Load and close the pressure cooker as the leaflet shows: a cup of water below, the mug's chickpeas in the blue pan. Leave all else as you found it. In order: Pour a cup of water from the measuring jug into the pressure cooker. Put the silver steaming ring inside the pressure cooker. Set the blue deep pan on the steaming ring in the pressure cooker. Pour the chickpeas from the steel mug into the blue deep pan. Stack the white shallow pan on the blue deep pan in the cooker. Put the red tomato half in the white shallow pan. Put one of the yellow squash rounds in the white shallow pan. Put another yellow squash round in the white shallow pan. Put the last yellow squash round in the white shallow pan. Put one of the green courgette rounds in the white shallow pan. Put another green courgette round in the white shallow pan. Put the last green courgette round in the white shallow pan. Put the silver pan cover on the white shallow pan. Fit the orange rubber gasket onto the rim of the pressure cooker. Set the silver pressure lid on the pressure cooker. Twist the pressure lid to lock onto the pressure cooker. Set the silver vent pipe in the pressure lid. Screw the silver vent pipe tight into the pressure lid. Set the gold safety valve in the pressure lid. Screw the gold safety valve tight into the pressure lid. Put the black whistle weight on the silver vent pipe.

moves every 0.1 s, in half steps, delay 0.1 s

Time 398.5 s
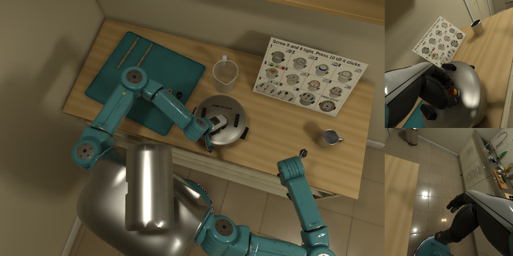C573 R571789281484595525553530421066t515507624i521588625m504588625e576742220 L507801341501600500433500426030t515475624i524431626m506431625e430738367

L501500498500426500500
L499500497501466503500
L498502499
hold
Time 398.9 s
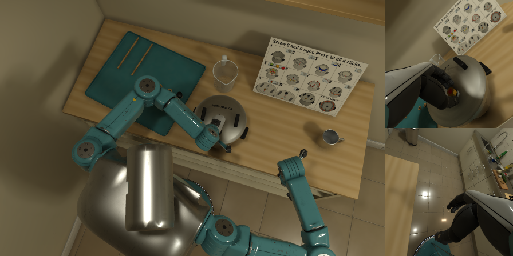C573 R571789282484595525553530421066t515507624i521588625m504588625e576742220 L507801341500600500469500405030t515475624i524431626m506431625e441743360

L500502500500500500500
L500500500
Lt500496500i500506499m500504500
Lt500495500i500507499m500505500
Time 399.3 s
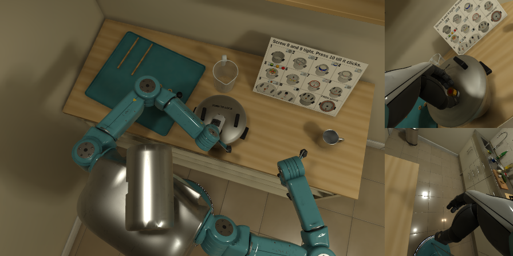C573 R571789282484595525553530421066t515507624i521588625m504588625e576742220 L507801341500600500470500405029t515475624i524431626m506431625e441743360

Lm500505500
Lt500496500i500505500m500505500
Lt500501500i500504500m500505500
Li500504500m500505500
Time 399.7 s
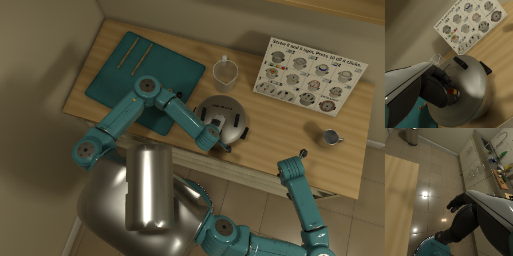C573 R571789281484595525553530421066t515507624i521588625m504588625e576742220 L507801341500600500469500405018t515471624i524438625m506437625e441743360

Li500505500m500500499
Li500505500m500499499
Lt501494499i499501499m500503499
Lt501488497i499503498m500507498
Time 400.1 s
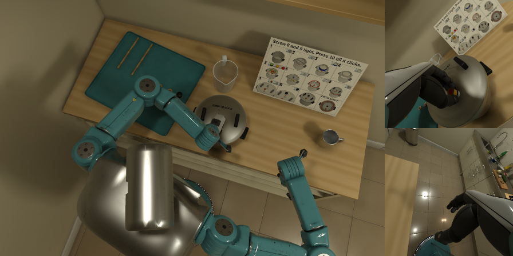C573 R571789282484595525553530421066t515507624i521588625m504588625e576742220 L507801341500600500470500405018t515473624i524442626m506438625e441743360

hold
Lt501489497i499505498
L500500500500512500500e493488506
L500500500500550500500m499507497
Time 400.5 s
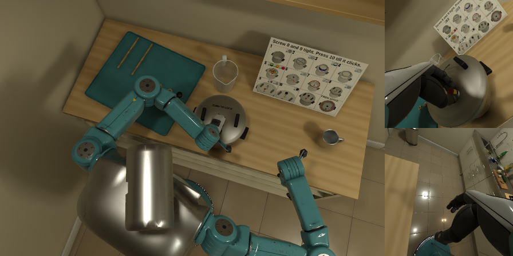C573 R571789282484595525553530421066t515507624i521588625m504588625e576742220 L507801341500600500469500405015t515470624i524441625m507439625e441743360

L500500500500584500500
L498500499500600500500e424472542
L498500499500604500500t500489497m500506498
L496500498500604500500t499487496i499506498
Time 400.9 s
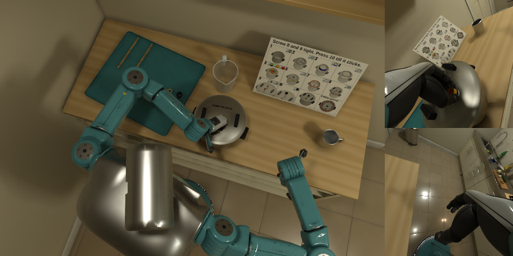C573 R571789282484595525553530421066t515507624i521588625m504588625e576742220 L507801341500600500421500439015t516470624i524441625m506440625e431738367

L496500498497600501500t499486496i499507498m500507497e449466518
L496502498497586501500t499485496m500509497e475450509
L497502501498574499500m500509496
L497502501500568500500
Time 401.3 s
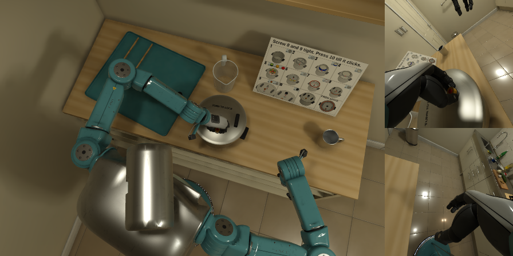C573 R571789282484595525553530421066t515507624i521588625m504588625e576742220 L507801341500600500400500502014t516469624i524441625m506439625e420731371

L497500503500564500500
L499500502499560502500e504526500
L499502502499560502500e500566500
L499500502500572500500e509588493
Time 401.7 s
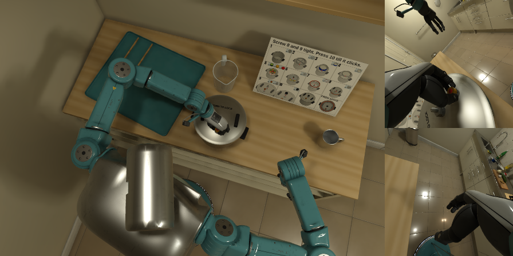C573 R571789281484595525553530421066t515507624i521588625m504588625e576742220 L507801341500600501411500546014t516469624i524441625m507439625e420728371

L498500504500586500500
L498502504499596502500
L498502504500600500500
L498502504500602500500
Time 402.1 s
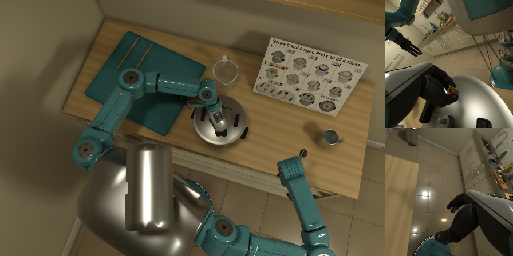C573 R571789281484595525553530421066t515507624i521588625m504588625e576742220 L506801341500600500456500590014t516469624i524441625m507439625e427743368

L498502504502604501500
L498500504502578501500
L499500502502536501500
Lt498489497i498506498
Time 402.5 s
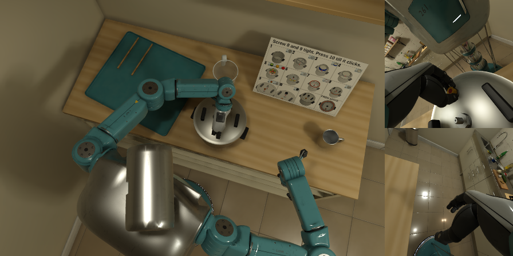C573 R571789281484595525553530421066t515507624i521588625m504588625e576742220 L506801341500600499516501599014t516469624i524441625m507439625e444744358

Lt498492497i498505498m499508496
Lt499490497
Lt500495498i500502499m500504498
L501500503500500500500t501500500i501500500m501500500
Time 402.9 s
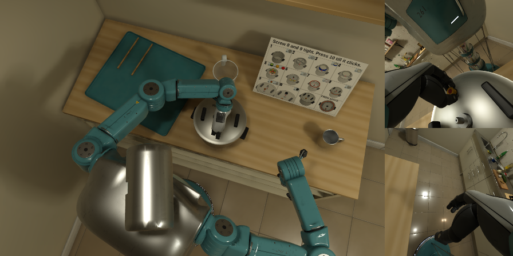C573 R571789281484595525553530421066t515507624i521588625m504588625e576742220 L506801341500600500517500599015t514469624i523441625m506439625e445744357

Lt501501500i501499500m501499500
L499500502t500502500i500498500m500499500
Lt500502500i500498500m500498500
Lt500503500i500497500m500497500
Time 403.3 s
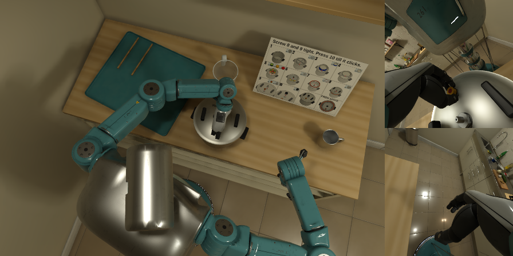C573 R571789281484595525553530421066t515507624i521588625m504588625e576742220 L506801341500600500517500599019t515471624i525439625m507436625e446744357

Lt500504500i500493500m500494500
hold
Li499495500m500497500
hold
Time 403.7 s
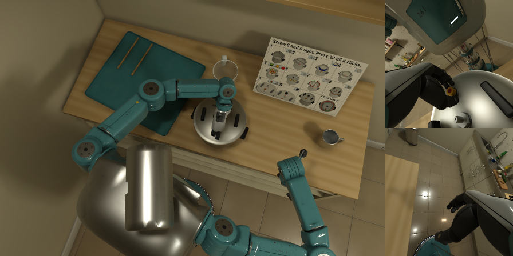C573 R571789282484595525553530421066t515507624i521588625m504588625e576742220 L506801342500600500517500599029t515475624i524432625m507430626e445744357

L501500498500474500500m500501500e477498519
L501500498500434500500
L497500501500406500500
L498500499501398498500e403494551
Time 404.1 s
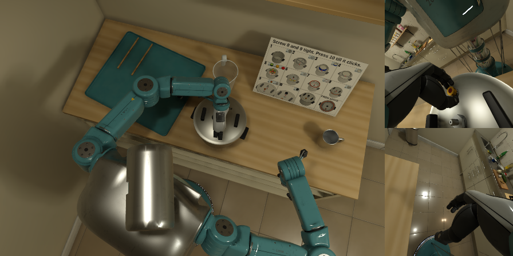C573 R571789281484595525553530421066t515507624i521588625m504588625e576742220 L506801341500600500487500599029t515475624i524431625m507431625e440744361

L501500498501398498500
L502498496498400499500e429466531
L501498498498408499500e452446521
L501498498499422497500
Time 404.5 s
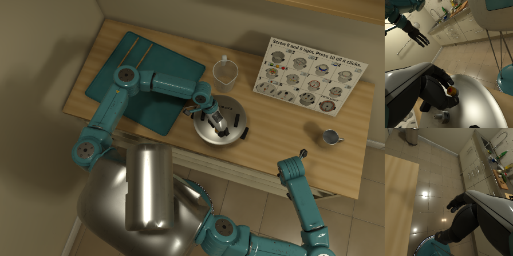C573 R571789282484595525553530421066t515507624i521588625m504588625e576742220 L506801341499600501424499565029t515475624i524431625m506431625e422741370

L501500498499432497500e491444505
L501500498498434499500
L501500498498432499500
L501500498498432499500
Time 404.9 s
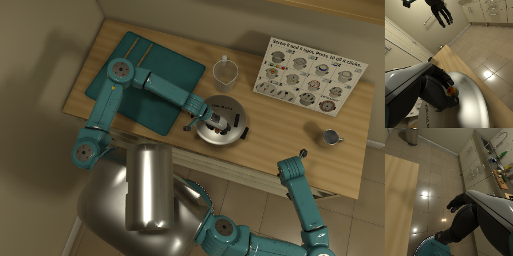C573 R571789282484595525553530421066t515507624i521588625m504588625e576742220 L506801341499600501402499520029t515475624i524431625m506431625e419730371

L502500501498426499500
L504498502500412500500e530532491
L506498500501400498500
L506498500501396498500e568528472
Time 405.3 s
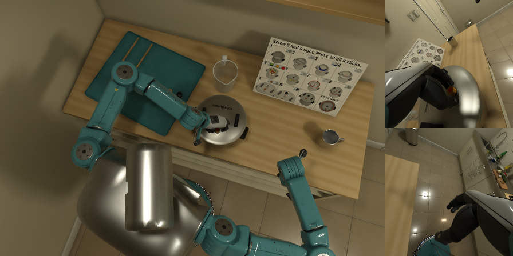C573 R571789282484595525553530421066t515507624i521588625m504588625e576742220 L506801341499600500407499463029t515475624i524431625m506431625e422734370

L504500502500396500500
L502500501500396500500e580524458
L500502500500412500500
L500500500502450501500
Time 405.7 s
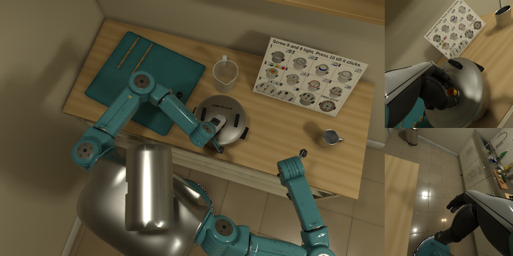C573 R571789281484595525553530421066t515507624i521588625m504588625e576742220 L507801341501600499463500407029t515475624i524431625m506431625e439742362

hold
hold
L498502499
hold
